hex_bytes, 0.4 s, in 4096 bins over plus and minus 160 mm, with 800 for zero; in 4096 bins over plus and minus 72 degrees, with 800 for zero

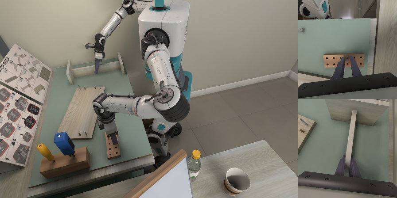R -442 735 1110, -33 94 -9, -27 0 96, 16. L -197 713 462, 0 100 0, 38 0 -92, 22. Base. Camera 1534, -3 69 72, 100 4 0

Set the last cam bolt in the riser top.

800800800800800800FFF7FC7FD7F9800800800FFF800800800
